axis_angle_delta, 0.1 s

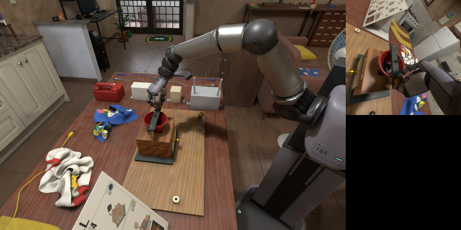R 336 -561 1058, 0 0 -100, 99 -11 0, 14, tips 14 26 104, 20 53 105, -1 50 104, -8 34 49. Base. Camera 713 -104 1501, -54 -54 -65, -70 72 -1

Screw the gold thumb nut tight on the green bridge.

position: 0.2 0.0 0.1; rotation: -0.01 0.00 -1.00 32.0; gripper: 0.0; thumb: 0.3 4.0 -2.4; index: -0.3 -2.2 -1.0; middle: 0.5 -1.5 -0.8; ring: 0.0 0.1 -0.1
base: 0.0 0.0 0.0
